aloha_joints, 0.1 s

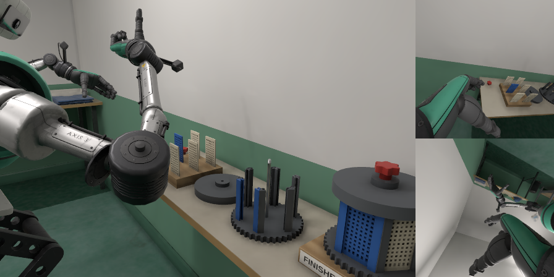R joints 60 58 -30 128 -41 21 -29, 455 -46 483, 32 54 78, -2 83 -56, 96, tips 15 -12 123, 23 106 124, 6 106 125, -10 40 66, -22 39 59. L joints -14 81 39 121 112 -51 39, 473 242 262, -2 -76 -64, -100 0 2, 96, tips 15 12 123, 21 -106 124, 4 -106 125, -13 -107 122, -28 -104 102. Torso joints 190. Base. Camera -35 -868 413, 67 69 -28, 71 -70 -1
[-0.253, 1.417, 0.688, 2.109, 1.951, -0.897, 0.688, 1.00, 0.015, 0.012, 0.123, 0.021, -0.106, 0.124, 0.004, -0.106, 0.125, -0.013, -0.107, 0.122, -0.028, -0.104, 0.102, 1.039, 1.017, -0.527, 2.242, -0.715, 0.362, -0.499, 1.00, 0.015, -0.012, 0.123, 0.023, 0.106, 0.124, 0.006, 0.106, 0.125, -0.010, 0.040, 0.066, -0.022, 0.039, 0.059, 0.190, 0.000, 0.000, 0.000]

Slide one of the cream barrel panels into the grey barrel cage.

[-0.253, 1.416, 0.688, 2.109, 1.950, -0.897, 0.688, 1.00, 0.015, 0.012, 0.123, 0.021, -0.106, 0.124, 0.004, -0.106, 0.125, -0.013, -0.107, 0.122, -0.028, -0.104, 0.102, 1.026, 1.028, -0.541, 2.204, -0.413, 0.165, -0.199, 1.00, 0.015, -0.012, 0.123, 0.023, 0.106, 0.124, 0.006, 0.106, 0.125, -0.010, 0.040, 0.067, -0.022, 0.039, 0.059, 0.191, 0.000, 0.000, 0.000]
